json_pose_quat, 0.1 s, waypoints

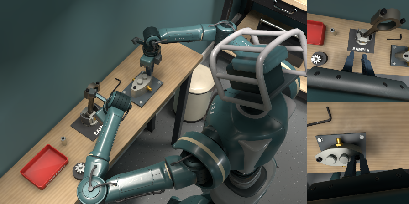R 530 -109 77, -1 0 -100, 28 -96 0, 12. L 466 232 157, 47 1 -88, 1 -100 0, 22. Base. Camera -155 707 1320, 37 -46 -81, -74 -67 4
{"right": {"position": [0.530, -0.109, 0.077], "rotation": [0.001, -0.990, -0.140, 0.003], "gripper": 0.012}, "left": {"position": [0.466, 0.232, 0.157], "rotation": [0.002, -0.970, -0.007, -0.244], "gripper": 0.022}, "base": [0.000, 0.000, 0.000]}

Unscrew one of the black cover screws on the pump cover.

{"right": {"position": [0.532, -0.108, 0.077], "rotation": [0.002, -0.920, -0.393, 0.000], "gripper": 0.000}, "left": {"position": [0.466, 0.233, 0.157], "rotation": [0.001, -0.970, -0.005, -0.243]}}
